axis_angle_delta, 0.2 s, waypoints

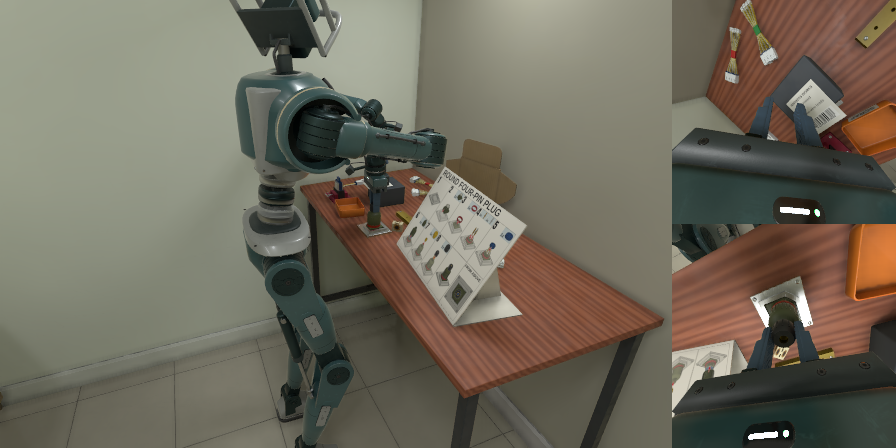R 324 121 90, 0 0 -100, 10 100 0, 29. L 470 337 181, 39 10 -92, -82 -41 -39, 30. Base. Camera -174 -1050 674, 26 85 -46, 95 -31 -3

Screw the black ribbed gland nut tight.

right position: -0.1 0.0 -0.2; rotation: 0.00 0.01 -1.00 51.2; gripper: 2.0
left position: 0.0 0.0 0.0; rotation: -0.54 0.83 -0.13 0.7
base: 0.0 0.0 0.0
